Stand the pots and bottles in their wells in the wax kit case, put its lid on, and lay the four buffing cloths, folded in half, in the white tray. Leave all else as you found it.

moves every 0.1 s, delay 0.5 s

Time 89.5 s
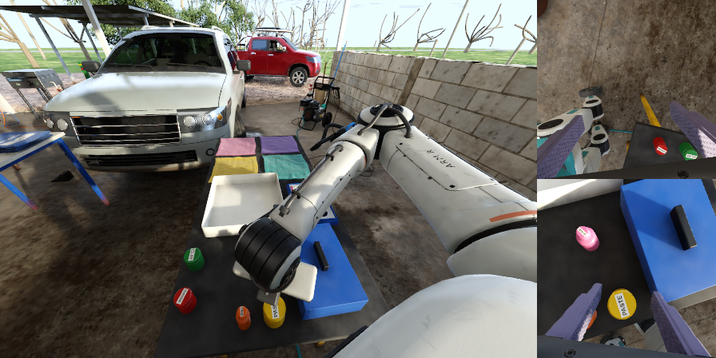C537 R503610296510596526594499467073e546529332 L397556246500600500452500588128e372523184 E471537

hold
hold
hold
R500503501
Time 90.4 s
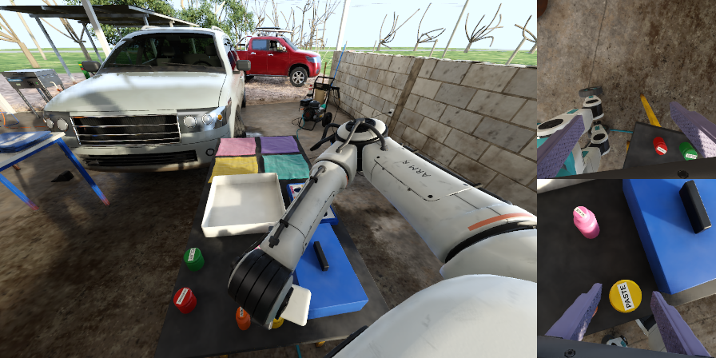C537 R501617293509596526594500467073e542534331 L397556246500600500452500588128e371523184 E471537

R500517499
R500514500
R500511500
R500508500e499502500
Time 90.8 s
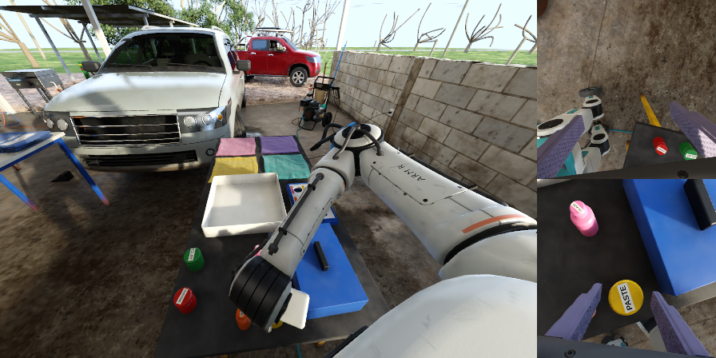C537 R501622293509596526594500467073e542538331 L397556246500600500452500588128e371523184 E471537

Re498498500
R500501500
R500500500
hold
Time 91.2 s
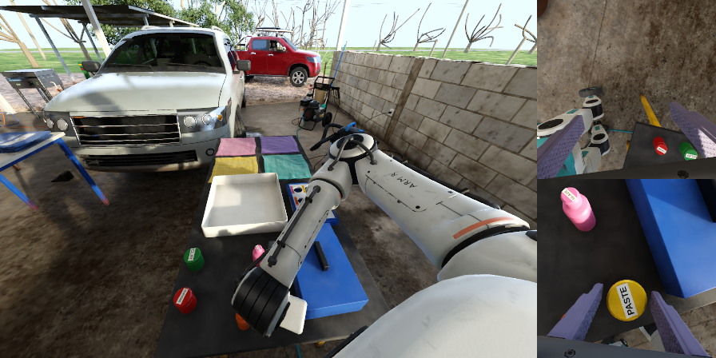C537 R502629293509596526594500467070e541543331 L397556246500600500452500588128e371523184 E471537

R500500500500500500493
hold
hold
hold
R500500500500500500493
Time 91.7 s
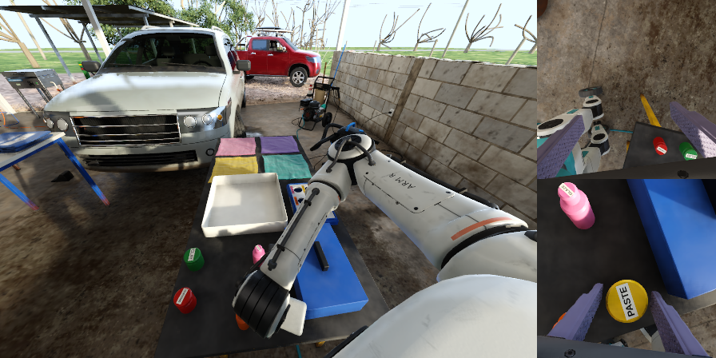C537 R501630293509596526594500467070e540542331 L397556246500600500452500588128e371523184 E471537

hold
R500500500500501500493
hold
R500500500500500500500
hold
